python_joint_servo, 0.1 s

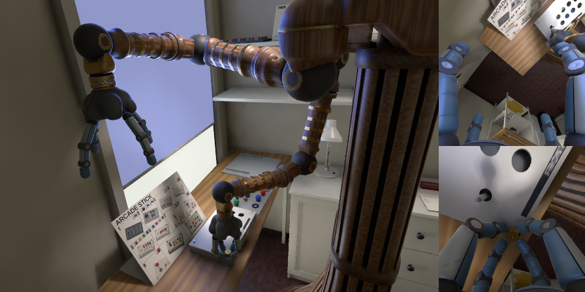R joints -63 11 5 86 -1 -97 -103, 363 227 919, 0 0 -100, -94 33 0, 33, tips 0 -26 179, 27 0 179, 0 27 179, -26 0 179. L joints -27 98 80 118 -102 -95 -2, 526 488 1449, 0 0 -100, 0 -100 0, 195, tips 0 110 179, 110 0 179, 0 -110 179, -110 0 179. Torso joints 643. Base. Camera -27 914 1722, 45 -80 -39, -88 -47 -7
right.servo_j([-1.101, 0.197, 0.085, 1.507, -0.016, -1.698, -1.790])
right.gripper.move(0.033)
right.move_thumb(0.000, -0.026, 0.179)
right.move_index(0.027, 0.000, 0.179)
right.move_middle(0.000, 0.027, 0.179)
right.move_ring(-0.026, 0.000, 0.179)
left.servo_j([-0.477, 1.707, 1.394, 2.054, -1.772, -1.661, -0.028])
left.gripper.move(0.195)
left.move_thumb(0.000, 0.110, 0.179)
left.move_index(0.110, 0.000, 0.179)
left.move_middle(0.000, -0.110, 0.179)
left.move_ring(-0.110, 0.000, 0.179)
torso.move(0.643)
base.move(0.000, 0.000, 0.000)

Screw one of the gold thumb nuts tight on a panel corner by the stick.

right.servo_j([-1.081, 0.198, 0.060, 1.502, -0.011, -1.698, -1.965])
right.gripper.move(0.023)
right.move_thumb(0.000, -0.022, 0.179)
right.move_index(0.022, 0.000, 0.179)
right.move_middle(0.000, 0.021, 0.179)
right.move_ring(-0.021, 0.000, 0.179)
